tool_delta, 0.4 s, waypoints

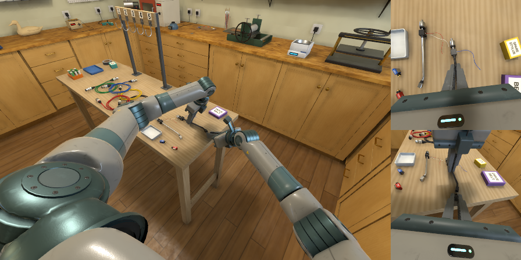R 77 603 626, -43 57 69, 85 0 53, 11. L -34 606 740, -31 92 22, 59 0 81, 6. Camera 1422, 0 67 74, 100 0 0

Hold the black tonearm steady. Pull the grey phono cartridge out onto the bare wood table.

R520462492500500500489 L499501500499502501515
